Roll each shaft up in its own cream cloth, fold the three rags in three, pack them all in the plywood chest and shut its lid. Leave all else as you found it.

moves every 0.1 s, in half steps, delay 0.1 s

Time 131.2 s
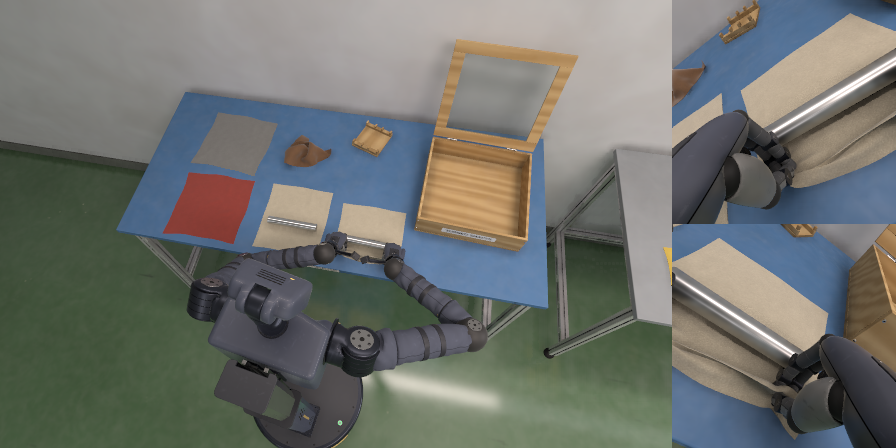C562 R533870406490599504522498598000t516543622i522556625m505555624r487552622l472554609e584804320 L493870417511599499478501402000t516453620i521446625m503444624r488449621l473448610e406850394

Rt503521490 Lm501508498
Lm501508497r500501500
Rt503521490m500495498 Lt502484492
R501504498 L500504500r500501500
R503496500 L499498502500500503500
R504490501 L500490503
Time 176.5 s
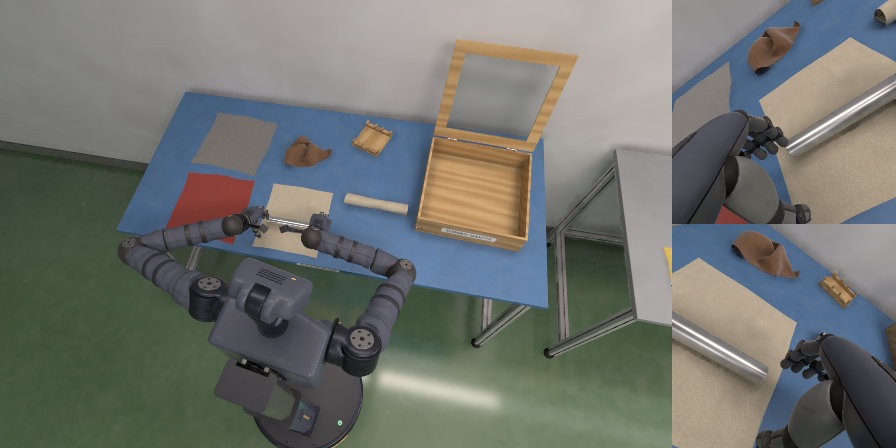C562 R465854428492599506522496597072t515505624i521590626m504593625r487592621l473593608e539819373 L416855435510599500478502402067t515494625i521412625m504412625r487412622l472410609e329798385

R469518484498500503500t500501500m500495500 L501530493
R473526486t500505500i500499500m500501500r500499500 L500530497
R479532491t500501500i500499500m500498500l500499501 L500530497
R486536495t500499500e491512498 L501530498
R494540498t500498500 L500530500
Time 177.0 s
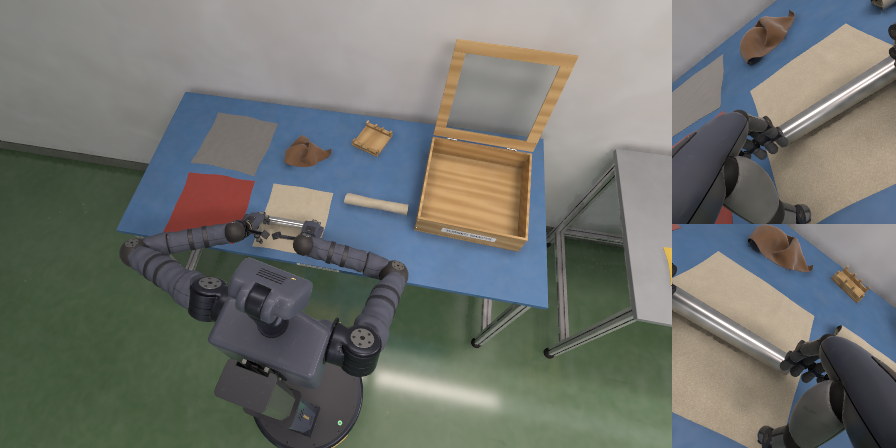C562 R459861425490599505522498597066t515507624i521588625m504589625r487589621l473590609e535823373 L416863434510599499478502402067t515494625i521412625m504412625r487412622l472410609e329801385

R498540503l500501500 L500530500
R497538500 L500528500e502502504
R498522499 L500518500
hold
hold
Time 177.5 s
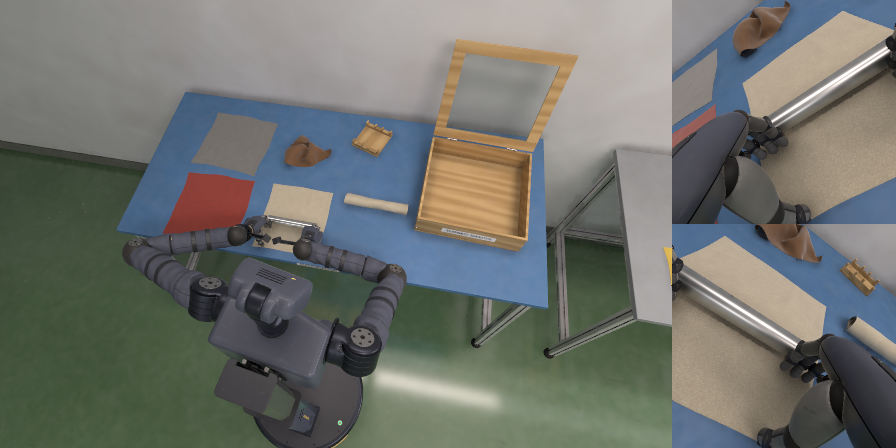C562 R458869425490599505522498597067t515506624i521588625m504588625r487589621l473590609e534826372 L416869434510599499478502402067t515494625i521412625m504412625r487412622l472410609e330802386

R500500500
hold
R500502500 L500502500
R500506500 L501504498
R500508500 L501506498
R500506500 L500508500
R500506500 L502508501
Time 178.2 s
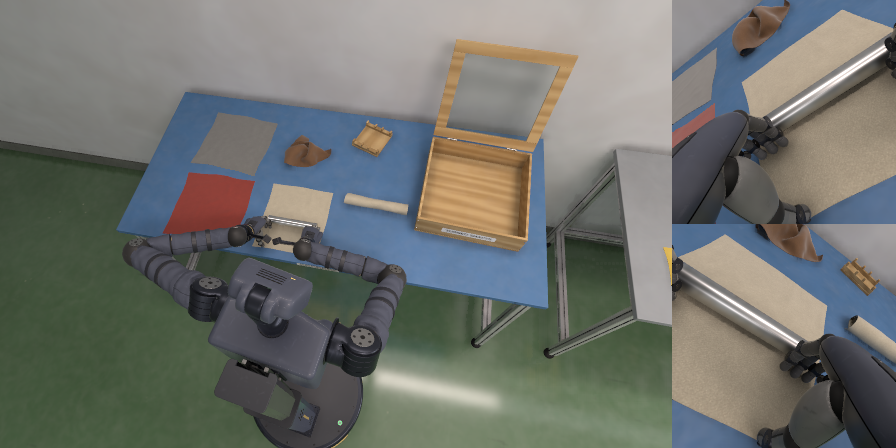C562 R458870425490599505522497597067t515506624i521588625m504588625r487589621l473590609e534827371 L416870434510599500478502402067t515494625i521412625m504412625r487412622l472410609e330802386

L502506501
R500508500 L500506500
Lt501499500
R500506500m501501500 Lm500499501
hold
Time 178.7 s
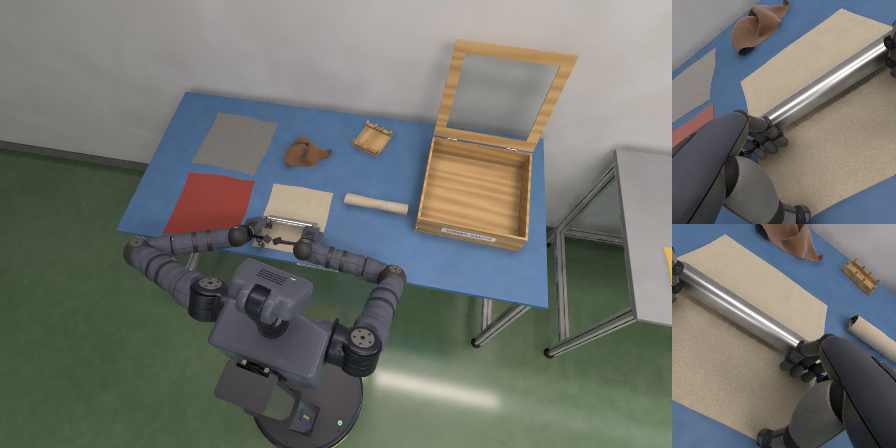C562 R458870425490599505522498597067t515506624i521588625m504588625r487589621l473590609e534827371 L416870434510599500478502402067t515495624i521412625m504412625r487412622l472410609e331803386

hold
Lt501499500
hold
Lm501499500
Rt500500501m499500500 Lt501498500
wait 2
R500508500
Rt500502500i500498500m500499500r500494500l500494500 Lt501498500
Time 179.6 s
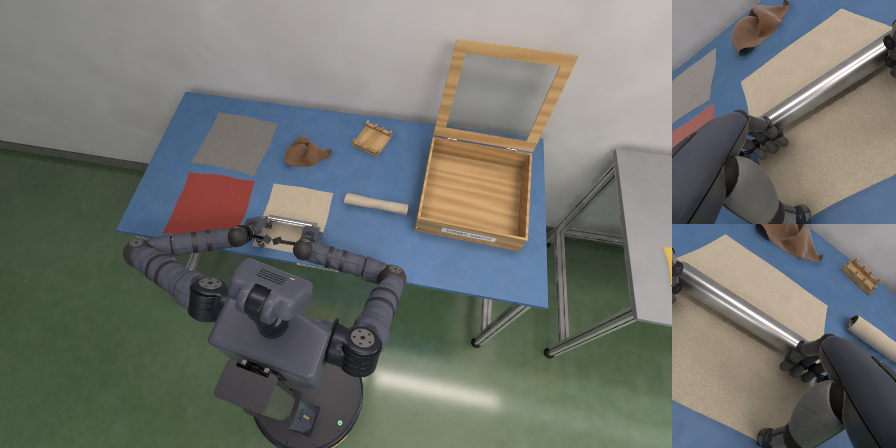C562 R458870425490599504522498597067t515506625i521588625m504588625r487589621l473590609e534827371 L416870434510599500478502402067t515494624i521412625m505412625r487412622l472410609e331803386

Rt501508500i500495500m500498500 Lm499500500
Rt501513499i500493500m500496500l500496500 Lt501493500i500506500m499506500r500505500l500508501
Rr500497500l500499500 Lt500487500i500512500m499512500r500512500l500514501
Rt500511499i500495500m500495500r500496500l500497500 Lt500487500i500512500m500512500l500513500
Rt500509499i500494499m500493499r500493500l500494500 Lt500488500i500512500m500512500r500512500l500510500
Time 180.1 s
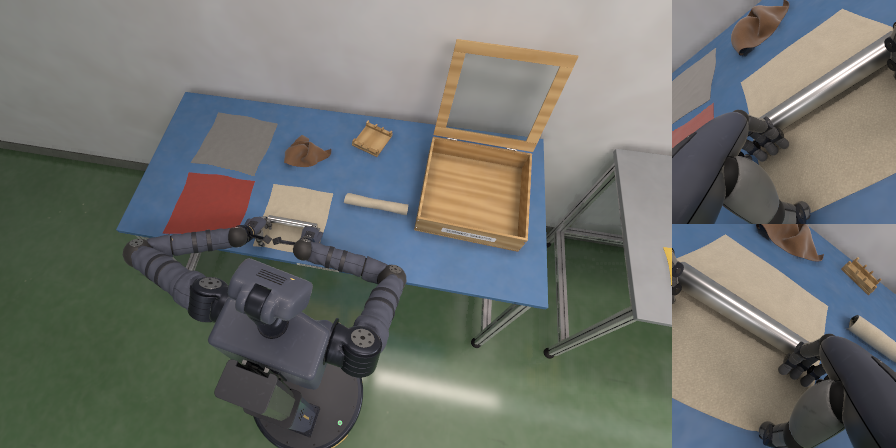C562 R458870425490599504522498597053t516515624i521581625m504585625r488582621l473584609e534827371 L416870434510599500478502402053t515487624i521420625m504418625r487420622l472421610e331803386

Rt500507499i500494499m500492499r500493500l500493500 L500508500t500490500i500512500m500512500r500512500l500510500
Rt500506500i500494500m500492500r500494500l500494500 Lt500491500i500512500m500512500r500513500l500511500
Rt500506500i500495500m500494500r500495500l500495500 Lt500491500i500505500m500512500r500506500l500505500
Ri500496500m500495500r500496500l500496500 Lt500491500i500505500m500505500r500505500l500504500
Rt500505499i500496500m500494500r500495500l500496500 Lt499497500i500503500m500505500
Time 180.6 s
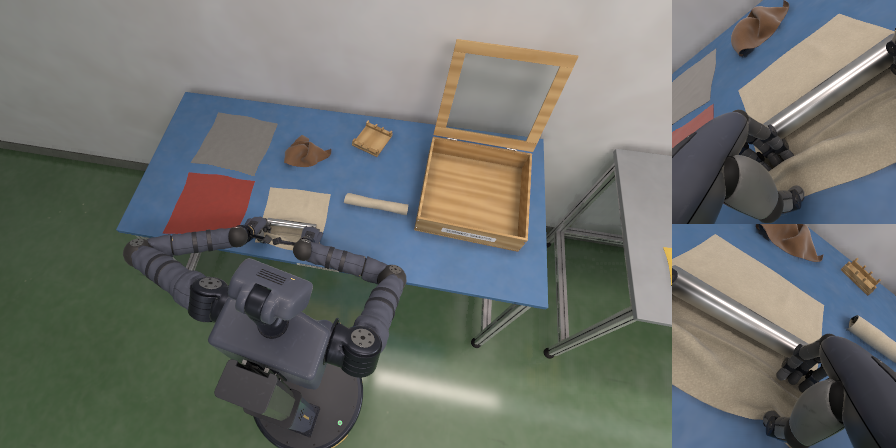C562 R458870425490599505522497597035t516524624i521572625m504576625r488573621l473574609e534827371 L417870434510599500478502402024t516473624i521435625m504435625r487435622l472434609e331803386

Rt500505499i500496500m500494500r500495500l500496500 L498506499t499496500
Ri500496500r500496500l500496500 Lt500499500m500501500r500505499l500505500
R500508500t500504500i500496500m500496500r500497500l500496500 Lt500494498i500504499m500502499r500505500l500505500
Rt500503500m500496500r500497500l500497500 Lt501490497i500506498m500503499r500505500l500505500
Rt500503499i500497499m500496500r500497500l500497500
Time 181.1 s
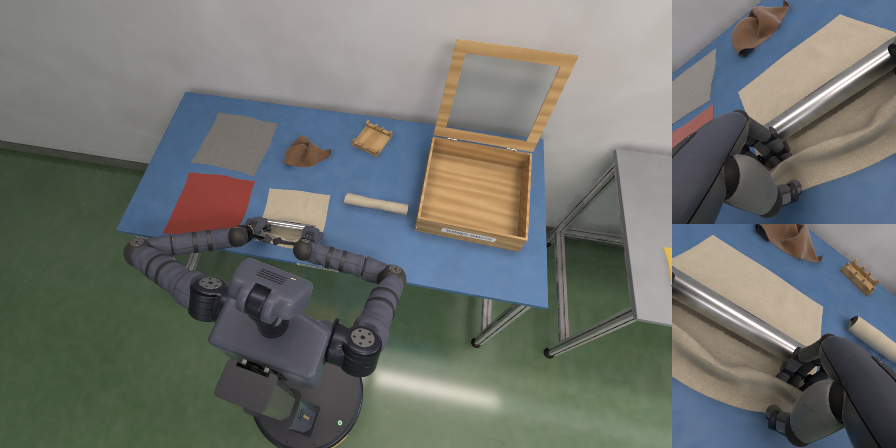C562 R458870425490599506522497597023t516530623i521566625m504570624r488567621l472568609e534827371 L416870434510599500478502402013t515467623i521440625m504437625r487442622l472440610e331803386

Rt500503499i500497499m500496500r500497500l500497500 L498506499
Rr500497500l500497500 L498506499
hold
Rt500501500i500499500m500498500 Lm500502500l501501500
L498508499r500501500
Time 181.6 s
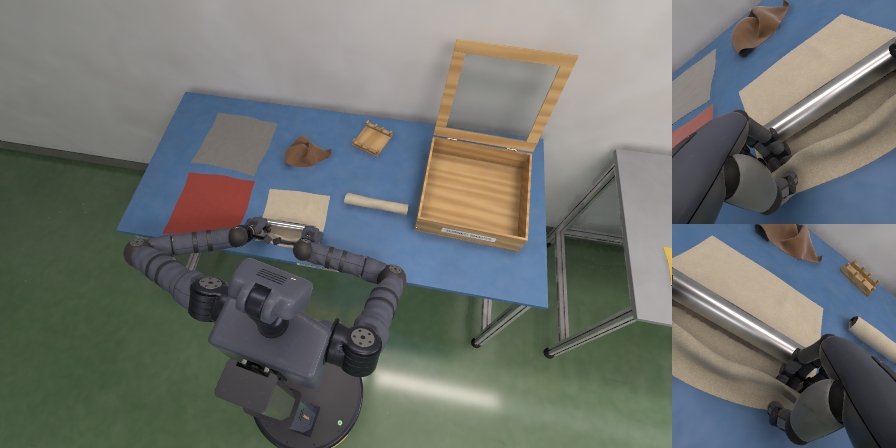C562 R458870425491599506522497597017t516533622i521563624m504567624r488562621l472564609e534827371 L416870434510599500478502402003t516460621i521444624m504439624r487444622l472441610e331803386

R500508497
Rt499502500i500499500m500498501r500499500l500499500 Lt500501501
Li500500501m500500501
Ri500499500m500498501 Lt500502501
Rt500501500i500498500m500498501r500499500l500499500 Lt499502501r500501500l500501500
Rt500501500r500498500l500498500 Lt499503501l500502500
